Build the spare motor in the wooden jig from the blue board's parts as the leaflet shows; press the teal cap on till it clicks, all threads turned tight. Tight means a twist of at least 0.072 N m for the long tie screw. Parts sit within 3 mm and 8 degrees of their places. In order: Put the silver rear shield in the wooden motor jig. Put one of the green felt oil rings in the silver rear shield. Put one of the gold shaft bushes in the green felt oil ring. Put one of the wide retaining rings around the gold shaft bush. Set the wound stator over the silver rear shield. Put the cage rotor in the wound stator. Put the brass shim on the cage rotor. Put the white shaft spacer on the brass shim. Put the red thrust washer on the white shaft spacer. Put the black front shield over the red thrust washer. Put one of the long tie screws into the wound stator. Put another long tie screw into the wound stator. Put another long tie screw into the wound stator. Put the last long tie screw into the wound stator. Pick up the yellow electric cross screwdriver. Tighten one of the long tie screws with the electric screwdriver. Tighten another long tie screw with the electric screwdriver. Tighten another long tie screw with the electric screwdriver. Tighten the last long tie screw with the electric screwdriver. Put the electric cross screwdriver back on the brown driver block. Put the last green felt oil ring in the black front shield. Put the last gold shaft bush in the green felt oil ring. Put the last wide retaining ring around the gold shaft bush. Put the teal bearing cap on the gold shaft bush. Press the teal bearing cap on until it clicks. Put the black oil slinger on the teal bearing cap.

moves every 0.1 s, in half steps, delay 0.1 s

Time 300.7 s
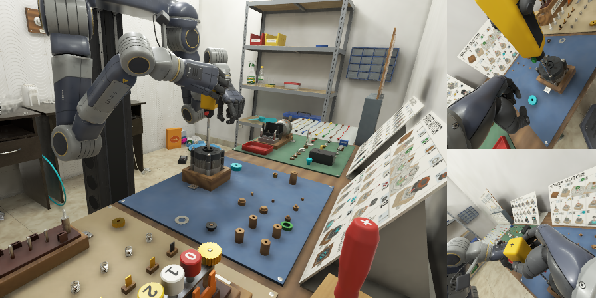C519 R488513433516536592598500483036t514521624i520571625m505572625r488572622l472569609e404554407 L500547457500600500445500584009t517470606i518435608m506457574r490460566l479461559e466551528

R498492501t502538486m500488496
hold
hold
R494488499500502500500
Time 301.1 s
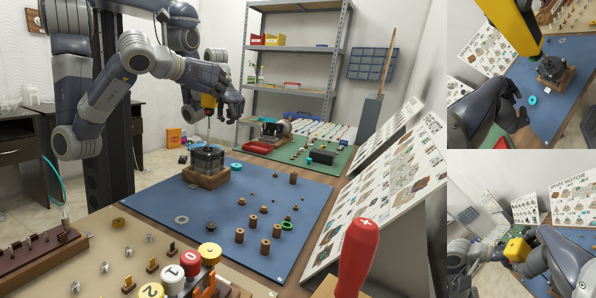C519 R488512433516535592598500483036t514521624i520571625m504572625r488572622l472569609e404554406 L500547457500600500445500584009t517470606i518435608m506457574r490460566l479461559e466551528

R491480494500506500500
R484478484498512501500
R476482475498518501500
R466486468498522501500
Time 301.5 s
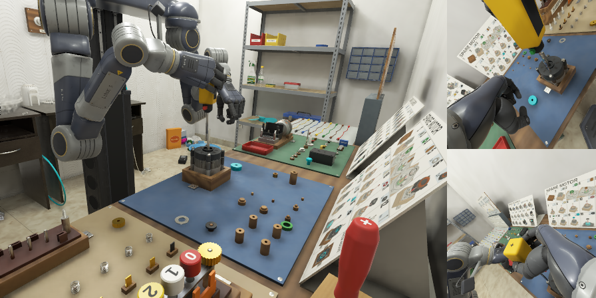C519 R486508431522536591597500476036t514521624i520571625m504572625r488572622l472569609e405554405 L500547457500600500445500584009t517470606i518435608m506457574r490460566l479461559e466551528

R463492465497524499500
R468500468499520498500t504539486l502500500
R476506475500516500500
R485510486498510501500
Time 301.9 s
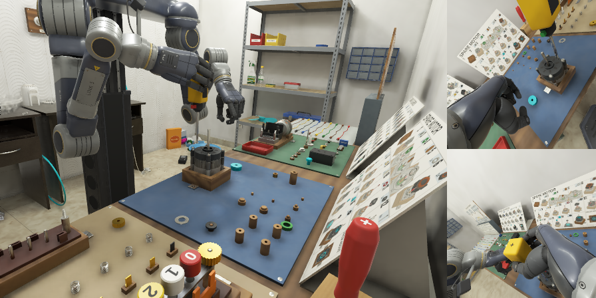C519 R480508423537537585592500460036t514521624i520571625m504572625r488572622l472569609e400555413 L500547457500600500445500584009t517470606i518435608m506457574r490460566l479461559e466551528

R491510494498506501500
hold
hold
hold
